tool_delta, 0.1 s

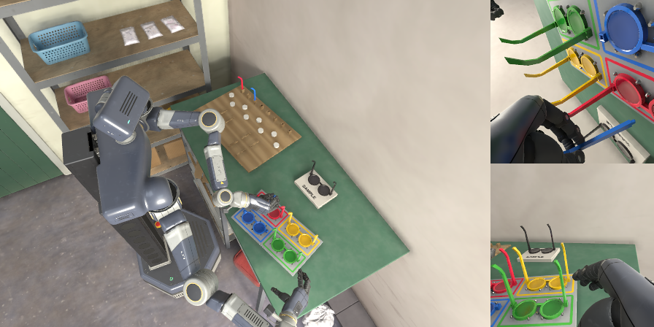R 153 1157 258, -20 66 73, 86 -24 45, 96, tips 15 -12 123, 21 106 124, 4 106 125, -13 107 122, -28 104 102. L 119 1144 590, 67 31 68, -64 -22 73, 2, tips 15 -38 124, 24 -55 125, 6 -55 125, -10 -41 63, -21 -40 57. Base. Camera 1274, 0 83 55, 100 0 0

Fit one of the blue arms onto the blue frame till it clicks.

R500500500 L509475454501497491498t501497499i500502500m500501499r500500500l500500500 B500500500
